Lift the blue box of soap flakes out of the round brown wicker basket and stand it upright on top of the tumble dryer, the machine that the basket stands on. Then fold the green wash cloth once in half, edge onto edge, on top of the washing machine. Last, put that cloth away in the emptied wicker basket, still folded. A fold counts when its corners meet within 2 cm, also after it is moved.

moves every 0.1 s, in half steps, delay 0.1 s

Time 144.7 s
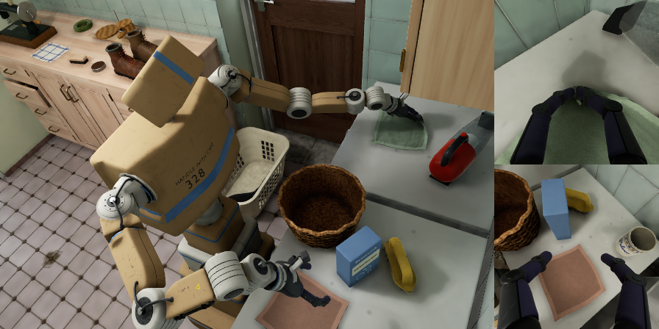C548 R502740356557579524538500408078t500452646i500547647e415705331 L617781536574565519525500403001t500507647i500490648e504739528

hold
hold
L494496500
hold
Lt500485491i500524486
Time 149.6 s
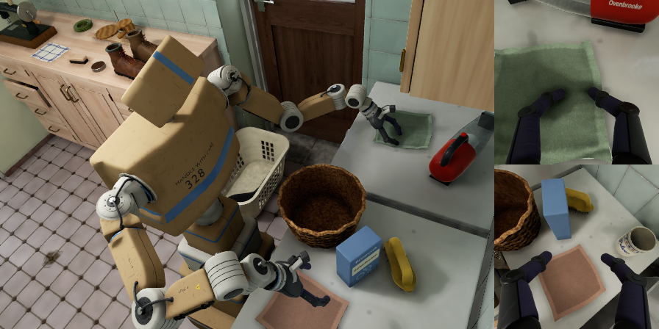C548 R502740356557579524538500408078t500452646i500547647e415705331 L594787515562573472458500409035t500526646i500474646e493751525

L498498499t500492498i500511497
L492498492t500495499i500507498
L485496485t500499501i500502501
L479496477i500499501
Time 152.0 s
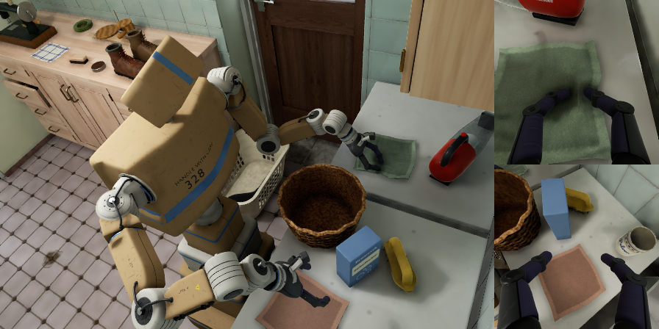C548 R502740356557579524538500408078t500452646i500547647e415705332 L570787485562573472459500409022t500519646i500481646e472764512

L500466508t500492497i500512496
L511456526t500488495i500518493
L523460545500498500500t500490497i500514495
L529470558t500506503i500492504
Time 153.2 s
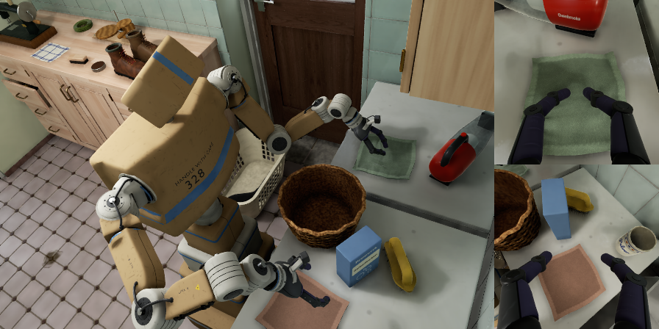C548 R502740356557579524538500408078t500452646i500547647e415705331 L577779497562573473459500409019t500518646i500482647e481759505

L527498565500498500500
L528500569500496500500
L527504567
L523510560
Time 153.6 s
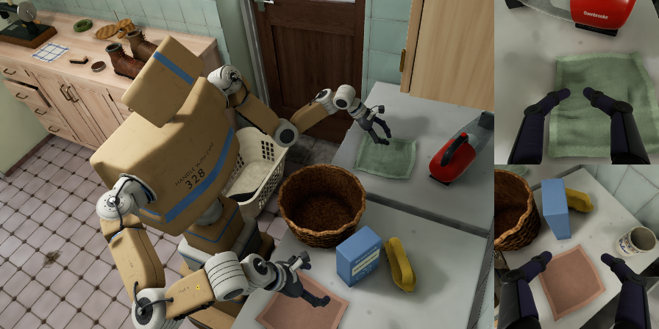C548 R502740356557579524538500408078t500452646i500547647e415705331 L583780510563573474461500408019t500518646i500482647e487756510

L517510545
L508506529
L501500512
hold
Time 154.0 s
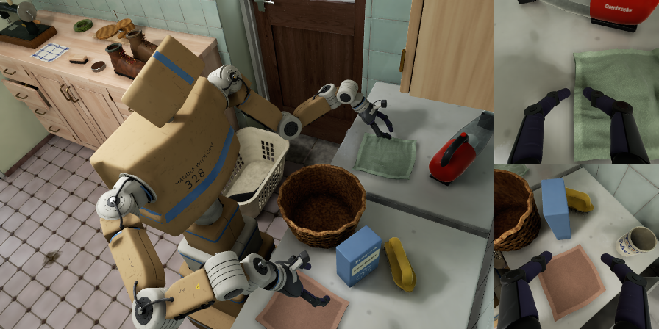C548 R502740356557579524538500408078t500452646i500547647e415705331 L586782518563573474461500408019t500518646i500482647e490754517

hold
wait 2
L496498499
L495502497
L496504495
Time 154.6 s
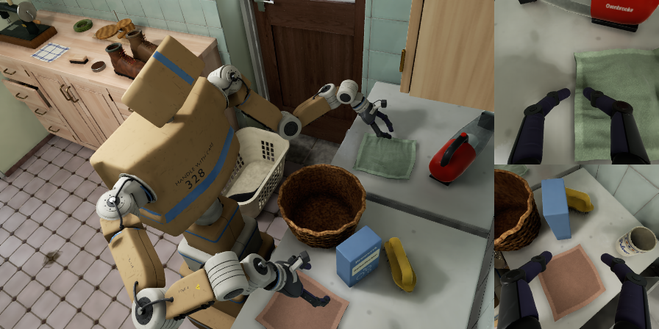C548 R502740356557579524538500408078t500452646i500547647e415705332 L586782518563573474462500408019t500518646i500482647e490754517

L496506495499502498500
L495508495
L495508497498502501500
L496506499
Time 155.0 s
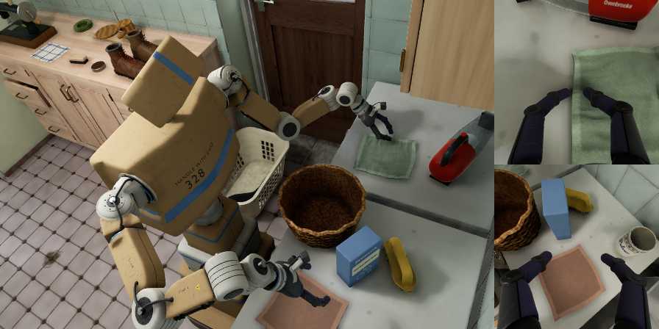C548 R502740356557579524538500408078t500452646i500547647e415705332 L586784517563573474461500408019t500518646i500482647e489755517

L498504501
L496506501
L496506501
L498506501
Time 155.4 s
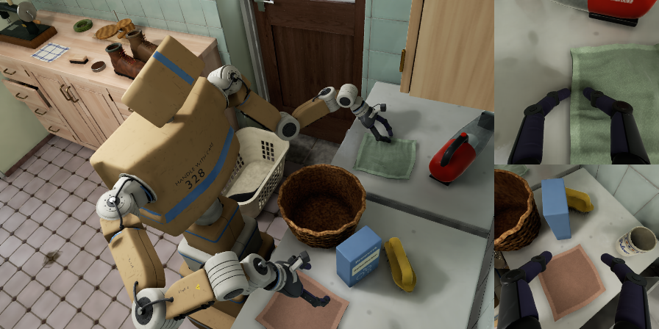C548 R502740356557579524538500408078t500452646i500547647e415705331 L586786517562573473460500408019t500518646i500482647e489755518

L498506501
L496506501
L498496501
L498496501t500501500
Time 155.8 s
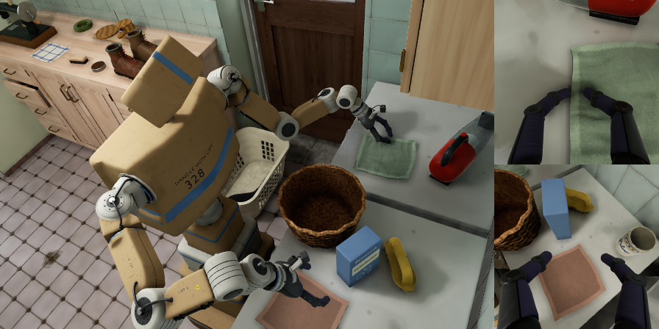C548 R502740356557579524538500408078t500452646i500547647e415705332 L586787517563573473460500408019t500518646i500482647e488756518

hold
hold
hold
hold
Lt500496500i500505500
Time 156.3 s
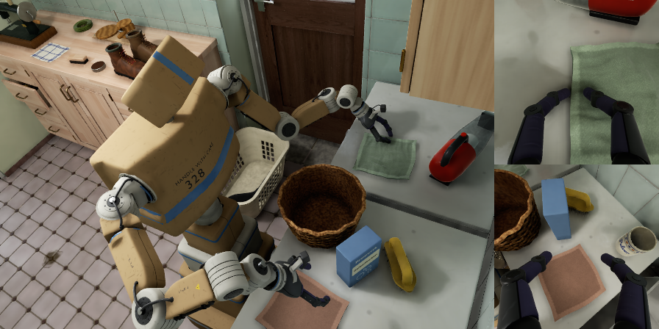C548 R502740356557579524538500408078t500452646i500547647e415705332 L586787517563573473460499408020t500518646i500482647e488756518

hold
Lt500496500i500505500
Lt500496500i500505500
Lt500496500i500505500
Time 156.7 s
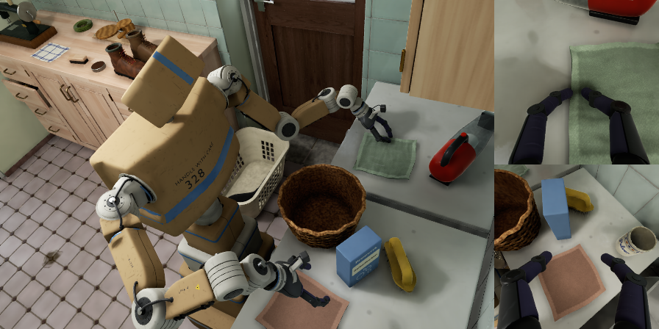C548 R502740356557579524538500408078t500452646i500547647e415705332 L586787517562573473460499408011t500515646i500487647e488756518

Lt500496500i500505500
Lt500496500i500505500
Lt500496500i500505500
Lt500495500i500506500
Lt500495500i500507499
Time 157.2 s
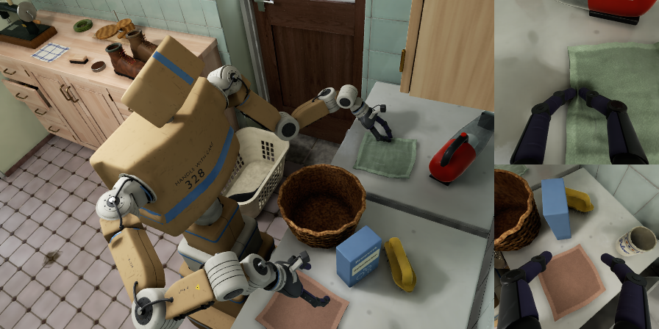C548 R502740356557579524538500408078t500452646i500547647e415705332 L586787517562573473460500408003t500511646i500492648e488756518

Lt500499500i500508499
Lt500492497i500512495
Lt500484492i500524487
Lt500476487i500533478
Lt500475486i500534477
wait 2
L494484493509500495500
L489468482517502493500
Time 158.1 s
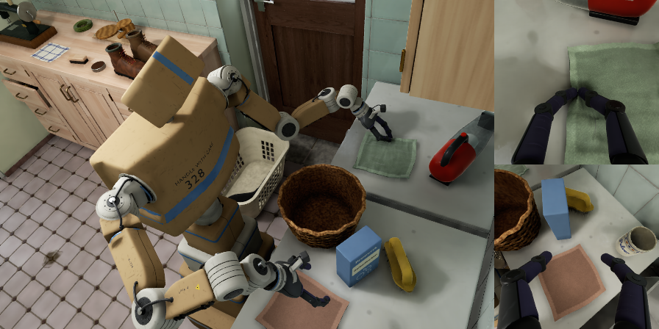C548 R502740356557579524538500408078t500452646i500547647e415705332 L586787517563573473460500408000t500510647i500494648e488756518

L482458466524502489500
L479456456527502486500
L481470464518502491500
hold
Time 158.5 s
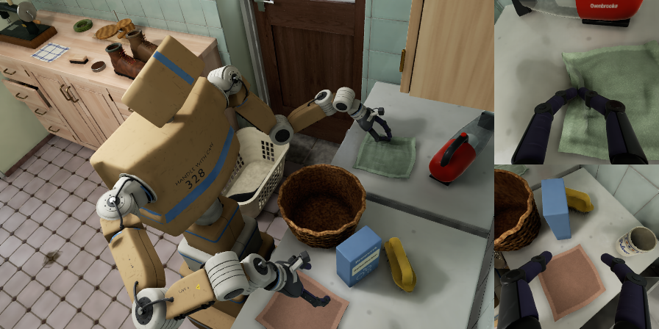C548 R502741356557579524538500408078t500452646i500547647e415705332 L583780511567572484460517410000t500510647i500494648e482760518

hold
hold
hold
hold
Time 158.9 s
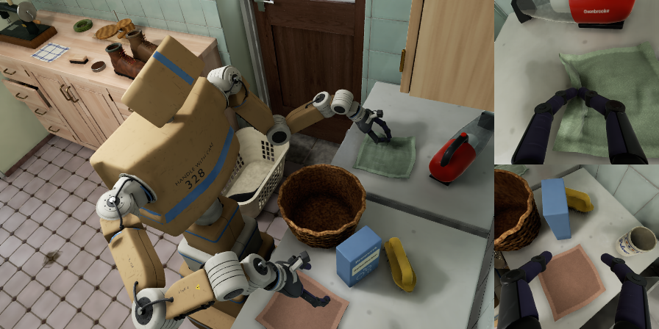C548 R502740356557579524538500408078t500452646i500547647e415705332 L583779509568572485460520411000t500510647i500494648e481760519

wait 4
L496496501502500499500
hold
hold
hold
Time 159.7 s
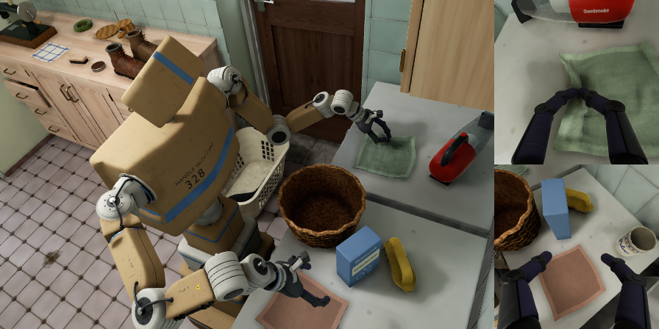C548 R502740356557579524538500408078t500452646i500547647e415705332 L582779509568572486460520411000t500510647i500494648e481760519

hold
L488486472509500495500
L476478444518502491500
L465482427518502491500
L464492425512502492500
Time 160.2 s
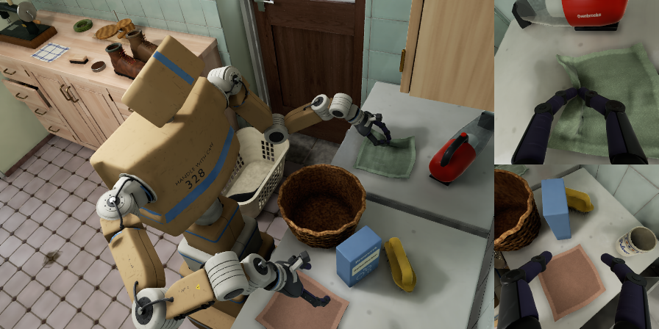C548 R502740356557579524538500408078t500452646i500547647e415705332 L580777504570571490460527412000t500510647i500494648e479761523

L465502427507502496500
L467508426
L469514428500504500500
L471520433
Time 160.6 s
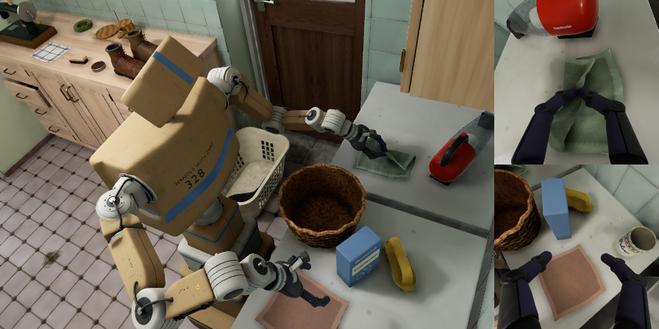C548 R502740356557579524538500408078t500452646i500547647e415705332 L574777489573569494461534415000t500510647i500494648e481759533

L475524449
L480522464
L488514480
L494504493500502500500
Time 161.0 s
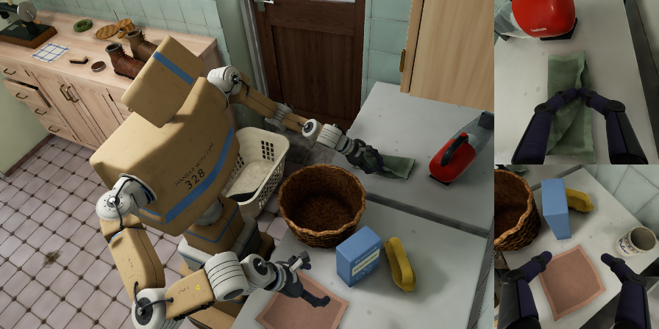C548 R502740356557579524538500408078t500452646i500547647e415705332 L569782478572569494460534415000t500510647i500494648e485756534

hold
hold
hold
Lt500478488i500531480
Lt500491494i500515490
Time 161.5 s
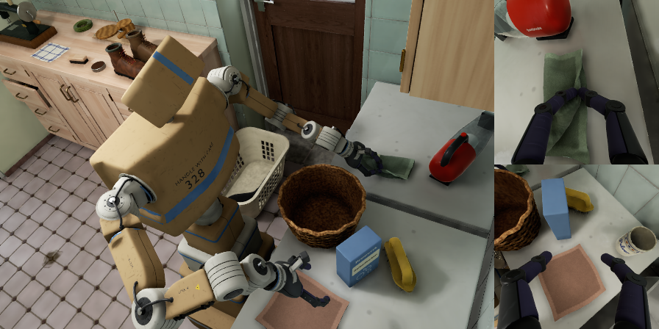C548 R502740356557579524538500408078t500452646i500547647e415705331 L568783477572569493459534415000t500510647i500494648e485756534

Lt500507498i500493497
Lt500513500i500484499
Lt500515501i500482500
Lt500510501i500486501
Lt500503500i500494500
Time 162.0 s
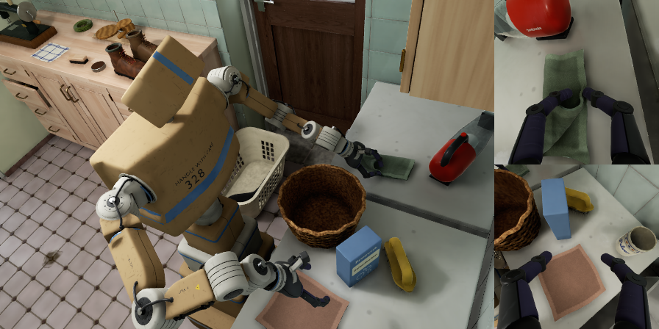C548 R502740356557579524538500408078t500452646i500547647e415705332 L568783477572569493459534415022t500521646i500482646e485756534

Li500499500
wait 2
L499490502
L499474502
L499458502496502501500
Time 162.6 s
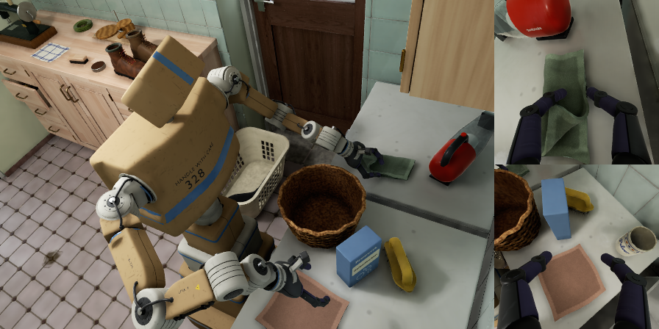C548 R502740356557579524538500408078t500452646i500547647e415705332 L568782477572569493459534415031t500524646i500477647e485756534

L500450506491502507500
L499454517489504511500
L500464529483506515500
L498478536480506518500
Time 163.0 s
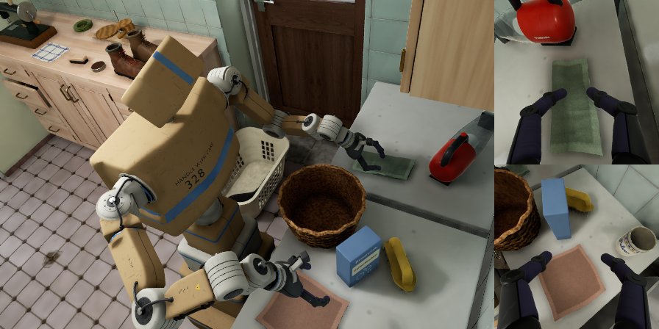C548 R502740356557579524538500408078t500452646i500547647e415705332 L568773478569571488456528415031t500524646i500477647e480761524

L498484538479504521500
L497486534481504520500
L498488530482504518500
L498488521487504514500
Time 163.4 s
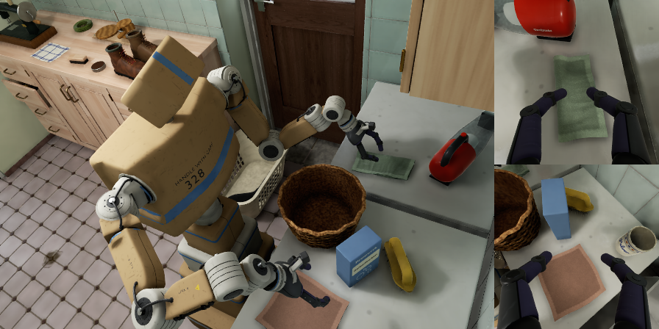C548 R502741356557579524538500408078t500452646i500547647e415705332 L568771485558577474449509414031t500524646i500477647e476760498

hold
L500494506
hold
hold
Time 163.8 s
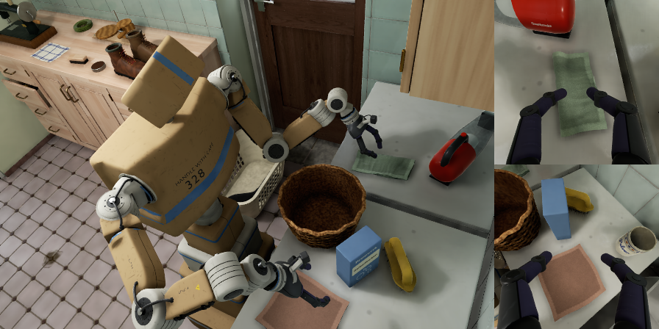C548 R502741356557579524538500408078t500452646i500547647e415705331 L567770487552579468447501415031t500524646i500477647e479756492

hold
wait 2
L501498502
hold
hold
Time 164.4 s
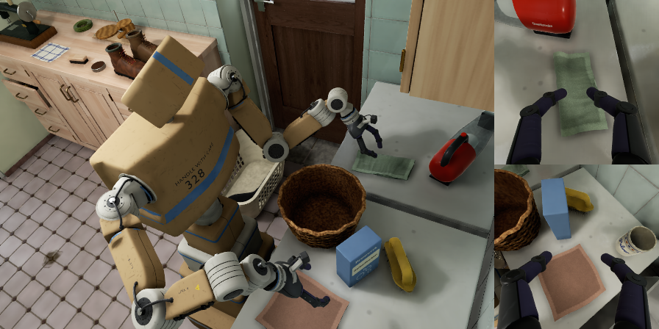C548 R502741356557579524538500408078t500452646i500547647e415705331 L568770487552579469448501415031t500524646i500477647e479756493

hold
L510502493498504499500
L523508485497508497500
L535514478496510495500
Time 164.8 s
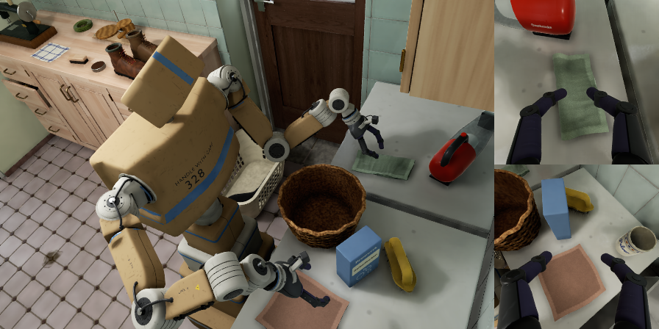C548 R502740356557579524538500408078t500452646i500547647e415705331 L570770486552579467446500416031t500524646i500477647e480755492

L540518474496512495500
L542518472496514493500
L540522472496512493500
L535530478496508495500e524492520
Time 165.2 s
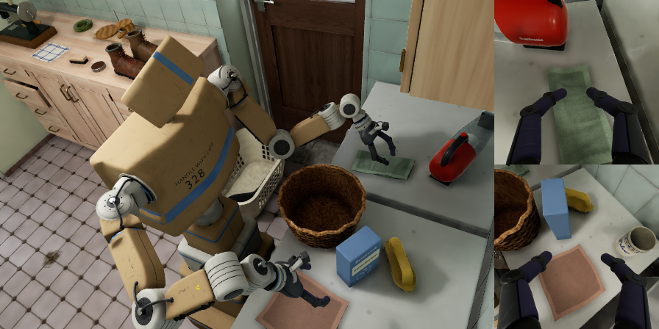C548 R502740356557579524538500408078t500452646i500547647e415705331 L578775480552576460439500421031t500524646i500477647e484752492

L527538484
L516538491499502498500
L505536496
L500528500
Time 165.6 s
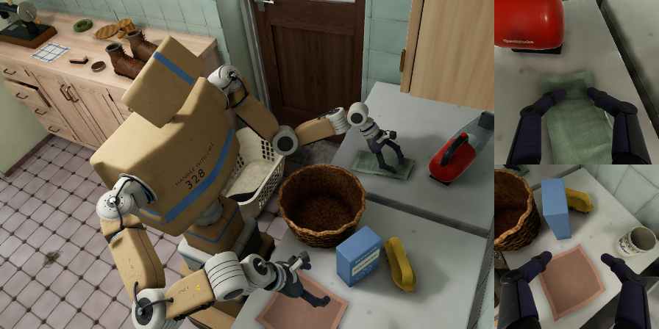C548 R502741356557579524538500408078t500452646i500547647e415705331 L584783477552575458436501423031t500524646i500477647e488752496

L498518501
L496508501
hold
hold
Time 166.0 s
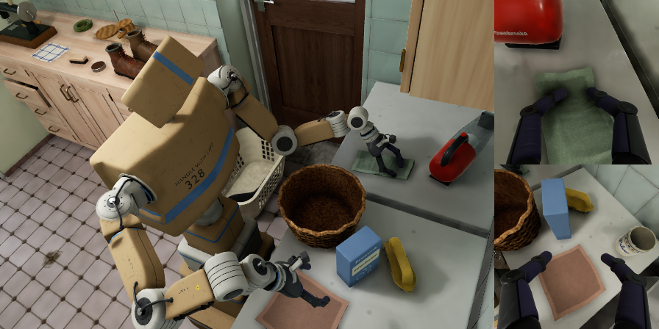C548 R502740356557579524538500408078t500452646i500547647e415705331 L584786477552574458436501423030t500524646i500477647e487753497

L498502501
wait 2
Lt500496500i500505500
hold
Lt500496500
Lt500496500i500505500
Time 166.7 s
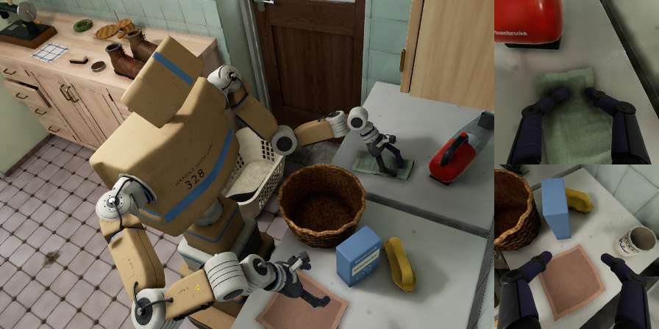C548 R502741356557579524538500408078t500452646i500547647e415705332 L584786476552574458436501423024t500521646i500480647e487753497

Lt500496500i500505500
Lt500496500i500505500
Lt500496500i500505500
Lt500496500i500505500
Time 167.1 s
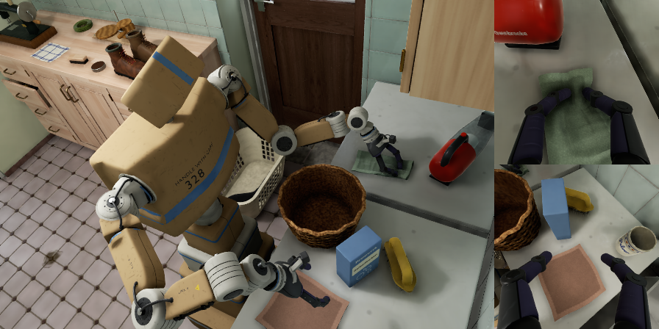C548 R502741356557579524538500408078t500452646i500547647e415705332 L584786476552574458436501423016t500517646i500484647e487753497

Lt500496500i500505500
Lt500496500i500505500
Lt500495500i500506500
Lt500495500i500506500
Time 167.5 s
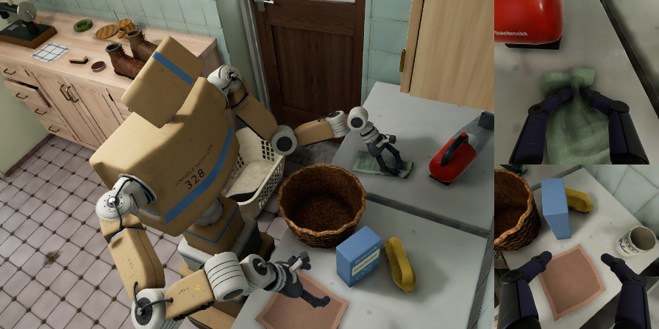C548 R502740356557579524538500408078t500452646i500547647e415705332 L584786476552574458436501423009t500513646i500487647e487753497

Lt500495500i500507499
Li500503499
Lt500490496i500515494
L498504501t500483491i500526486
Lt500477487i500534479
Li500533480
hold
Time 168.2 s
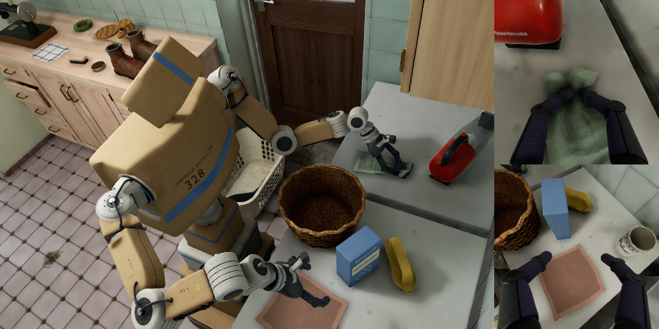C548 R502741356557579524538500408078t500452646i500547647e415705332 L584786476552574458436501423002t500509646i500491647e487753497

hold
L493488504
L490474507
L488456510498502501500
L485444513498504499500
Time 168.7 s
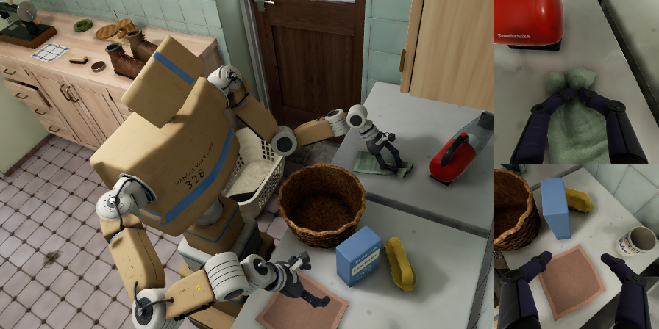C548 R502741356557579524538500408078t500452646i500547647e415705332 L583783477552574458436501423002t500509646i500491647e487752496

L475434515497510497500
L470434519495516497500
L479458514
L491480507
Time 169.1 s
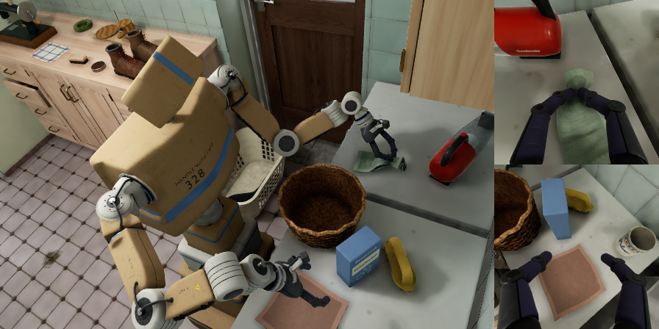C548 R502740356557579524538500408078t500452646i500547647e415705331 L578771480550572452431500428002t500509646i500491647e488748489

L497494503500502500500
hold
L498498501
hold
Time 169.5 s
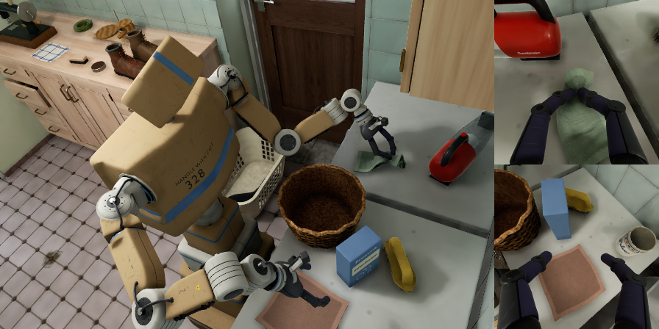C548 R502740356557579524538500408078t500452646i500547647e415705331 L578770480549572451430500429002t500509646i500491647e489746488

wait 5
L501496502
L503494503e511500516
L505494503502498499500e517498524
L505494503e521498531
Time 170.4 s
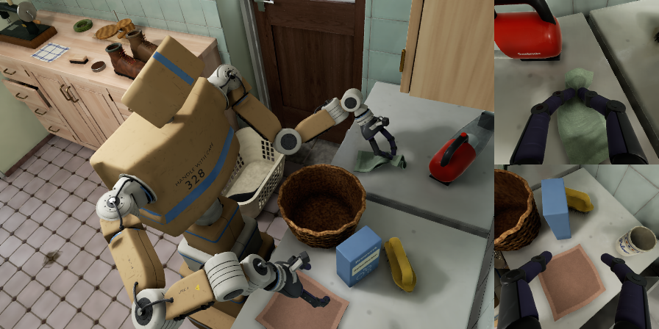C548 R502741356557579524538500408078t500452646i500547647e415705331 L579770480550572452430500429002t500509646i500491647e490746488

Le521496531
L496496501e523494531
L492498502496502501500e520494528
L490498503e517494522
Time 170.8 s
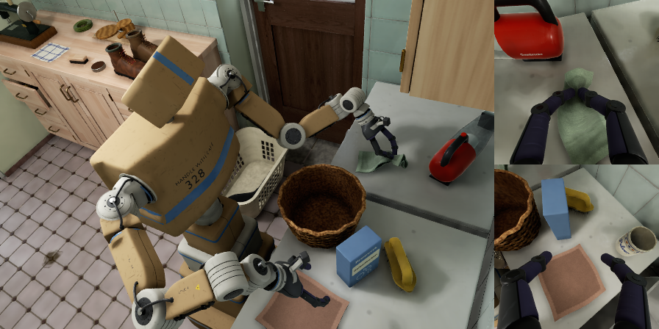C548 R502741356557579524538500408078t500452646i500547647e415705331 L579770480550572453431501428002t500509646i500491647e493745494

Le509498516
hold
L496496501
hold
hold
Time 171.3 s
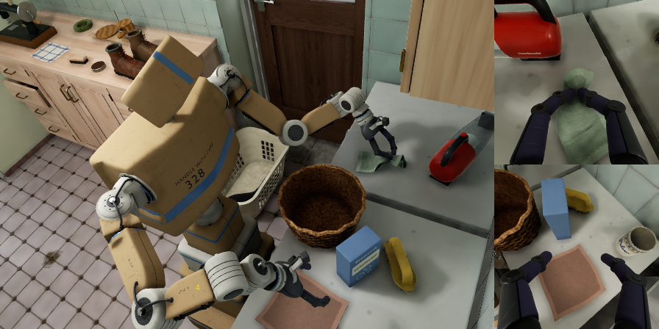C548 R502741356557579524538500408078t500452646i500547647e415705331 L578770480549572451430499428002t500509646i500491647e495744496

hold
hold
L494494502
hold
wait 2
